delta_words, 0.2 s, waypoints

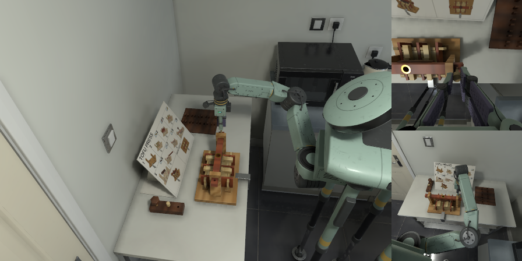R 61 995 1078, 0 100 0, 17 0 99, 15. Base. Camera 1227, -5 69 72, 100 7 0

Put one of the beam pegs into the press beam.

R down 10 close 7 B500500500
